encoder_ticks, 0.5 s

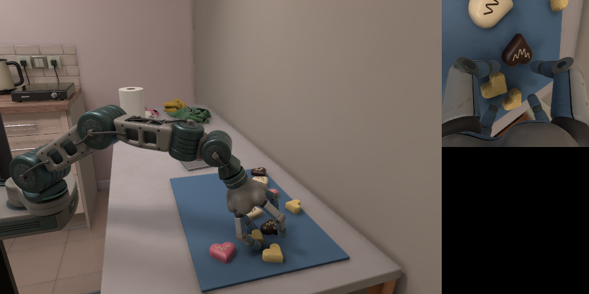R joints 60 -28 50 53 -10 47 40, 707 -443 48, 48 -15 -87, 37 -86 36, 79, tips 0 -50 157, 49 0 157, 0 49 157, -49 0 157. Torso joints 577. Base. Camera 394 -1010 517, 29 89 -35, 95 -30 1
2732,1727,2618,2656,1933,2578,2503,79,0,-50,157,49,0,157,0,49,157,-49,0,157,577,0,0,2048

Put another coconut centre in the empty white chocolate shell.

2732,1727,2618,2656,1933,2579,2503,64,0,-42,157,42,0,158,0,42,157,-42,0,158,577,0,0,2048
